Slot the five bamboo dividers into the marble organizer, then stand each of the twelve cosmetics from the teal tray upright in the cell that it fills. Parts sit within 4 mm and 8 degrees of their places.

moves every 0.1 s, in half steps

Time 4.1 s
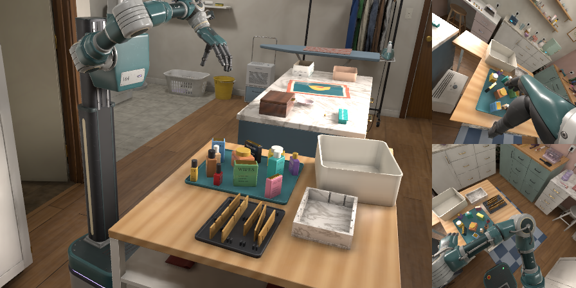C522 R506575631500600500583500445096t515488623i521606624m504606625r487607622l472604602e442533568

R501504496
R501502496m500498500
Ri498500500m500481499r500489501l500498501
Ri496500500m500456485r500458494l502476507
Ri495500500m502444462r502436467l506446496
Rm502458456r503448447l507438468
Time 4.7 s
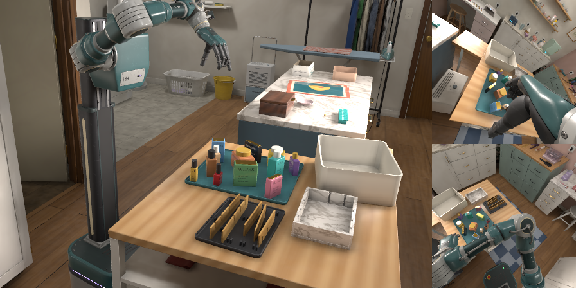C522 R506575631500600500583500445081t515488623i517606624m504562610r488564614l474578609e442533568

Ri498500500m502481468r502475456l504461454
Rl502488462
Rm500499494l500500484
Rm500500495r500501495l501500495
R501504496
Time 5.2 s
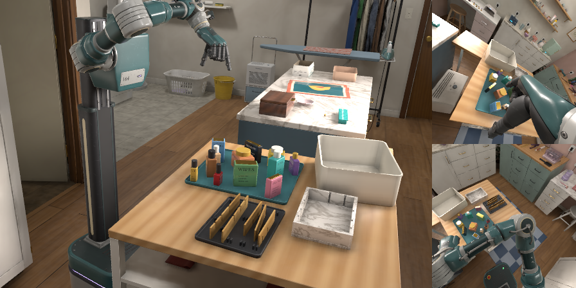C522 R506575631500600499583500445071t515488623i516605624m506543576r490539570l479538561e442533568

R499504492500498503500
R497506482500498506500l500501499
R496508470502496507500
R493510459504494511500
R489512451504492514500
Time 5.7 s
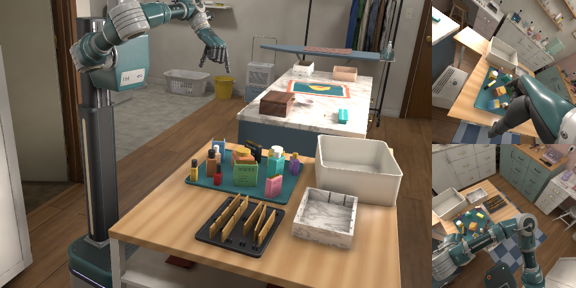C522 R505576626495600500585505447072t515488623i516605624m506543574r490540566l479539560e439535564

R486514443504488517500
R479518435506486521500
R474520425507484522500
R470524419509482523500
R464530413510478525500
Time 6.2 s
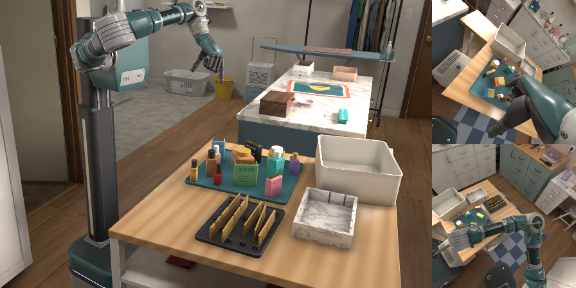C522 R498580609477597504588523459071t515488623i516605624m506543574r490540566l479539560e430543553

R456534407513474525500
R449538403516472521500
R440540401517470520500
R433544400520468520500
R424548401523468517500
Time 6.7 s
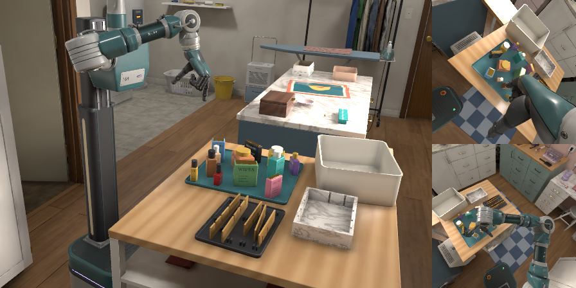C522 R485588587459591508589542483071t515488623i516605624m506543574r490540566l479539560e411557541

R416550401524466512500
R408550405526466507500
R401550410527464502500
R394548414527466499500
R388548422525466495500
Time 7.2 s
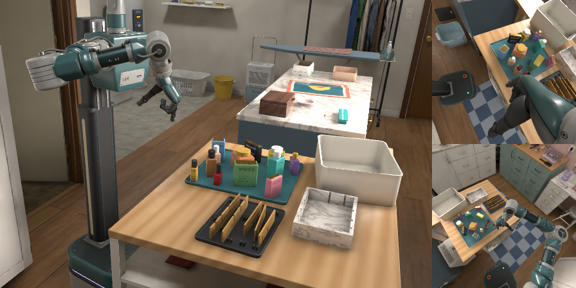C522 R457601562449585514585547525071t515488623i516605624m506543574r490540566l479539560e384570537

R382544428525468490500
R380540434521470484500
R379536441518472482500
R380530452515474479500
R382524459514476478500
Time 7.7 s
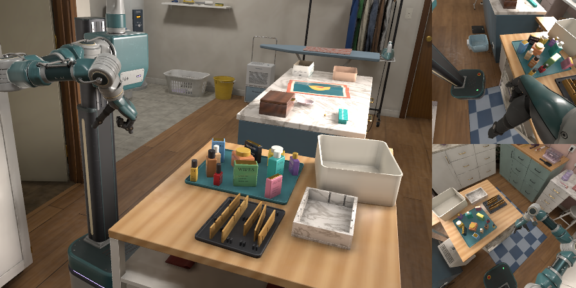C522 R426610546457589517580528553071t515488623i516605624m506543574r490540566l479539560e354573545

R385516465510478477500
R389510470505480475500
R393504477504482474500e404462575
R399498482500484476500e411456579
R407492486495484478500e421454580
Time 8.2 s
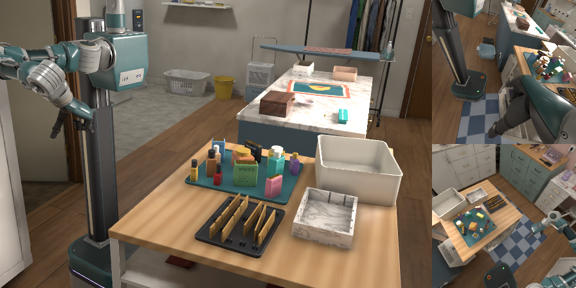C522 R398612540475596516573508567071t515488623i516605624m506543574r490540566l479539560e332566559

R417486489493486478500e432452579
R426484491493488481500e441450578
R434482494492488482500e450450576
R441482495492488485500e456454573
R450482497490490487500e463458568
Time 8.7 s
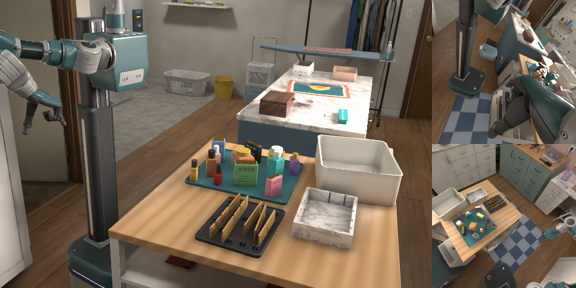C522 R379607539492599507566500575071t515488623i516605624m506543574r490540566l479539560e322556573

R457484498492492488500e468460565
R467486498494494492500e473466559
R474488496495496493500e478470553
R483492496495496496500e481474547
R488496495497498497500e483480541
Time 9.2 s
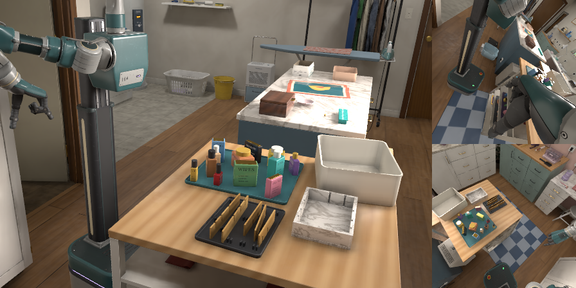C522 R371603539500600500562500579071t515488623i516605624m506543574r490540566l479539560e319550580

hold
hold
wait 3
R500504494
R499504492
hold
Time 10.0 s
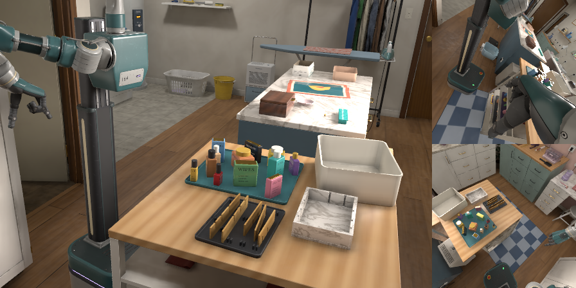C522 R371603539500600500561500579071t515488623i516605624m506543574r490540566l479539560e318549581

hold
R501504496
hold
Rt500505501i500495501
R501506496t500511501i500489501
R501508496t500511501i500489501
Rt500513500i500488500
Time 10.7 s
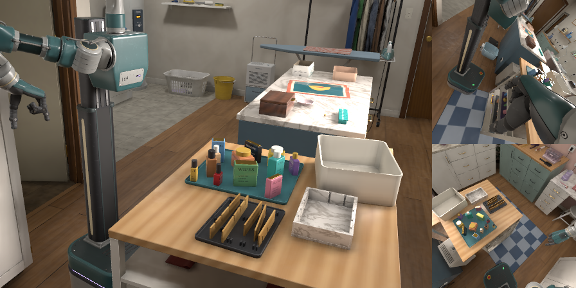C522 R371604539500600500561500579057t515497624i516595625m506543574r490540566l479539560e319549580

Rt500512500i500487500
Rt500513500i500487500
Rt500513500i500487500
Rt500512500i500488500
Rt500510500i500488500
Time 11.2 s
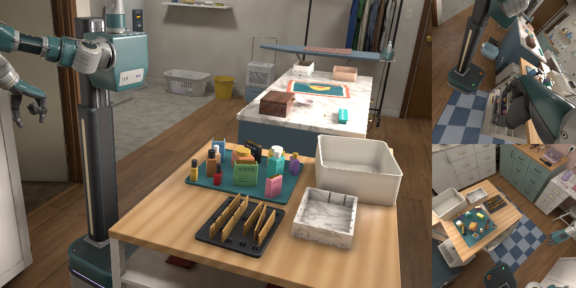C522 R371604539500600500561500579029t515516624i516576625m506543574r490540566l479539560e319549580

Rt500509500i500489500
Rt500509500i500489500
Rt500509500i500490500
Rt500510500i500495500
Rt500500499
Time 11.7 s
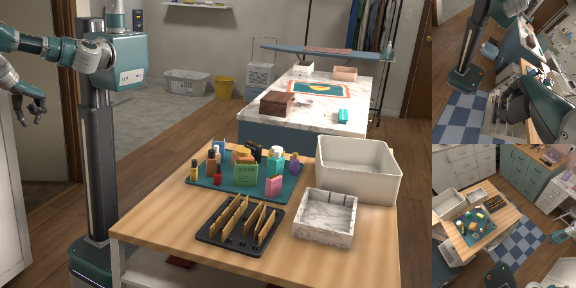C522 R371604539500600500561500579007t515530624i516561625m506543574r490540566l479539560e318549580

Rt500509497i501490497m500500499r500500498l500500499
Rt500503500i500499500m500500501r500500499l501500500 B500499502
Rt501507499i501494498m500500499 B499495507
Rt502515495i503487494m500500497r500501498l500500498 B498488515
R498504493t499499501i499503501m500500501r500500501l500500501 B498481524
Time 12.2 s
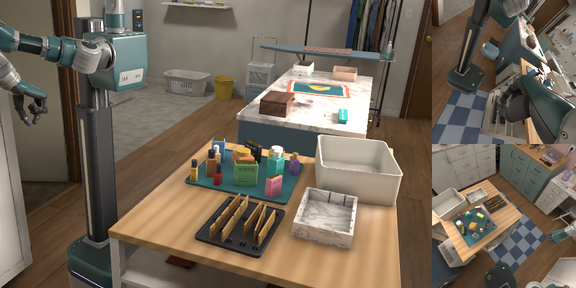C522 R372604537500600500560500580000t516539622i517552623m506543573r490540565l479539559e319549577

Rt500503499i500499500m501500500r500500499l500500499 B497475533
Rt499495502i498508503m500500502r500500502l500500501 B497469540
Rr500500501 B496464547
B496460552
B496457557
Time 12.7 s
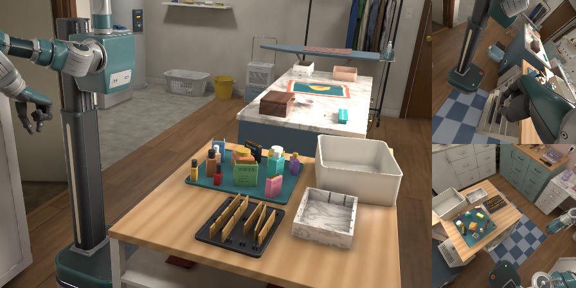C522 R380604523500600500549500587000t515536624i516558625m506543574r490540566l478539559e323550553

B496453561
B496451565
B496449567
B496449568
B496448567
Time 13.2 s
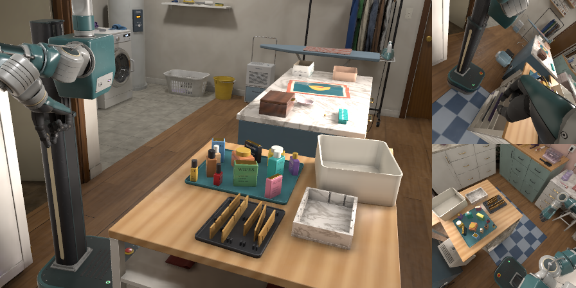C522 R398604502500600500528500596001t515535624i516559625m506543574r490540566l478539559e336550517

B496449565
B497451563
B499451561
B501456561
B501462556
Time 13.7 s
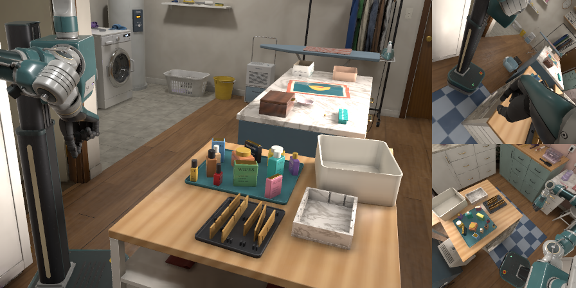C522 R424604484500600500503500600001t515535624i516559625m506544574r490540566l478539559e357550486

B497468545
B495474535
B495480527
B496486519
B498492511
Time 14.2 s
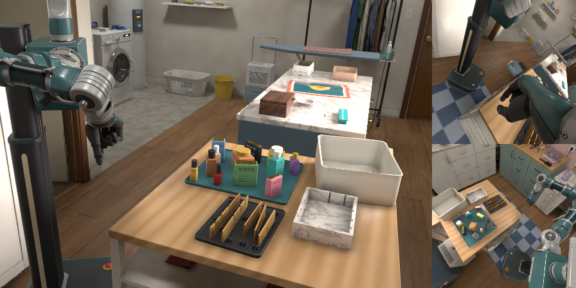C522 R437603478501600500490500600001t515535624i516559625m506544574r490540566l478539559e370549472

B499497505
B498497507
B495495515
B492490525
B489486535
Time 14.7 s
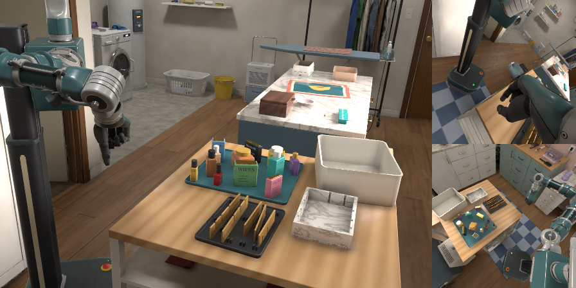C522 R441604478500600500486500599001t515535624i516559625m506544574r490540566l478539559e375550469

B487482544
B485479552
B484476559
B482474566
B480472572
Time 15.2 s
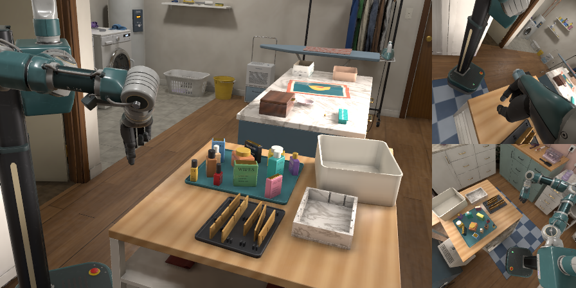C522 R456604480500600500467500595001t515535624i516559625m506544574r490540566l478539559e393550459

B479470577
B478468581
B478466583
B477466584
B477466585
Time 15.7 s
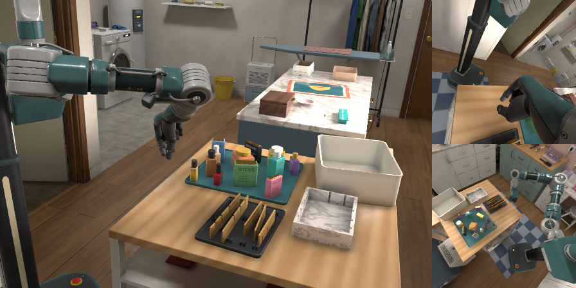C522 R477604490500600500441500581001t515535624i516559625m506544574r490540566l478539559e422550452

B478467584
B478467582
B479468579
B481468576
B482472569
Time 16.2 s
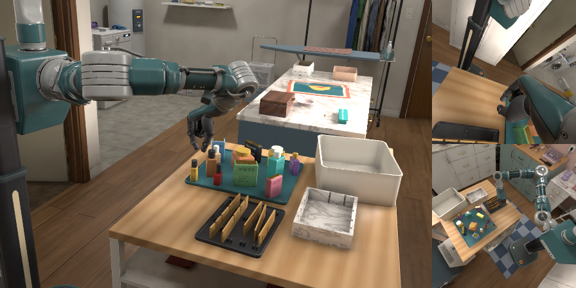C522 R497605506499600500420499560001t515535624i516559625m506544574r490540566l478539559e450549452

B482476561
B484480554
B486483547
B489486539
B492489529
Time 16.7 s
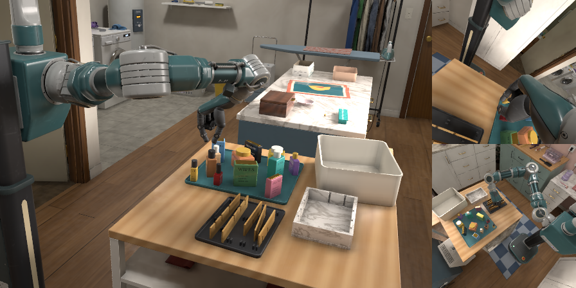C522 R503604518500600500410500544001t515535624i516559625m506544574r490540566l478539559e467548456

B495493519
B497497509
hold
hold
hold
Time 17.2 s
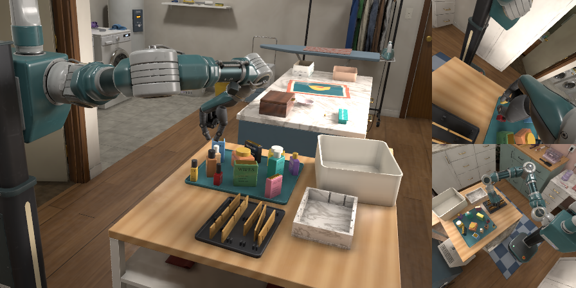C522 R503604521500600500409500541001t515535624i516559625m506544574r490540566l478539559e471548457

hold
B499501499
B497507493
B494514487
B494515486
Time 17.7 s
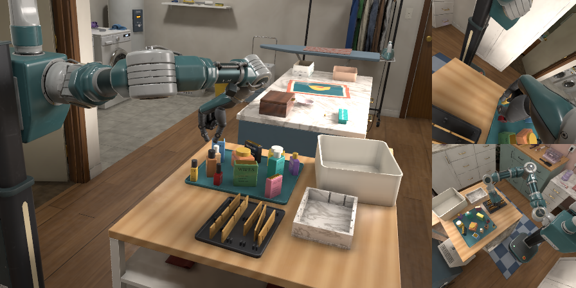C522 R502604519500600500410500543001t515535624i516559625m506544574r490540566l478539559e467548456

hold
R500502500
hold
hold
hold
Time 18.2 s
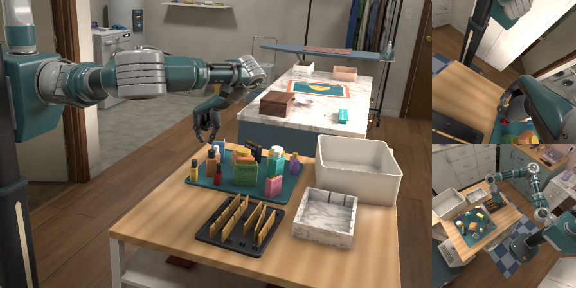C522 R499604517500600500410500544001t515535624i516559625m506544574r490540566l478539559e464548454

hold
hold
hold
hold
hold
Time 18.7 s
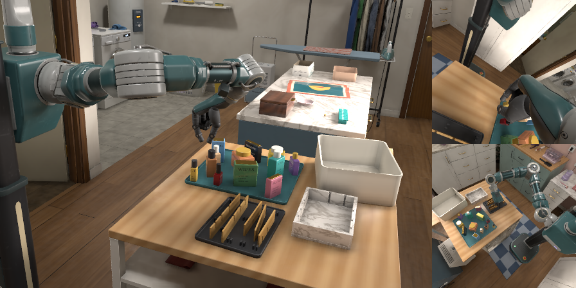C522 R499604517500600500410500544001t515535624i516559625m506544574r490540566l478539559e464548454

R507508492503500500500
R518518479506500500500
R536534458511500499500
R554550441517500499500
R568562427521502497500
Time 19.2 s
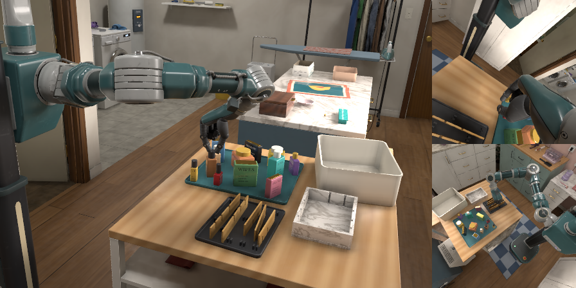C522 R506610509500600508410496544001t515535624i516559625m506544574r490540566l478539559e464552453

R572568422521502497500
R563572430518500497500
R548572447515500497500
R530572468510500498500
R514570483e526520519
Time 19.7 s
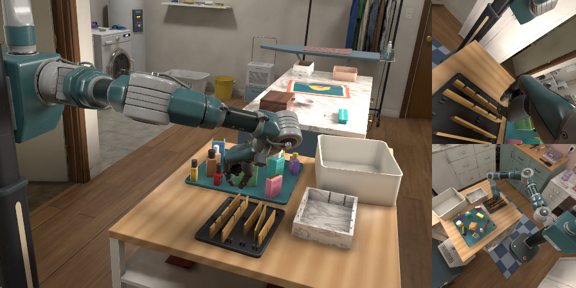C522 R521626494501597524411490544001t515535624i516559625m506544574r490540566l478539559e469562455

R504564495
R500556500
R499540502
R499526502
hold
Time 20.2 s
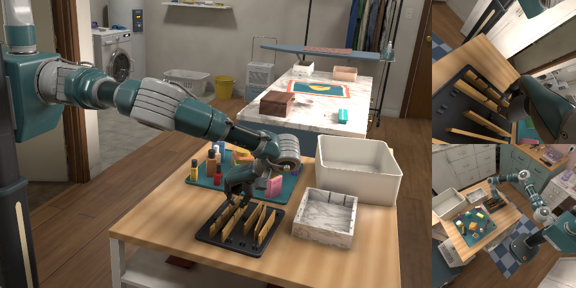C522 R522641493501597524411490544001t515535624i516559625m506544574r490540566l478539559e472565458

hold
hold
R497502500
hold
Re501516498
Re494528492
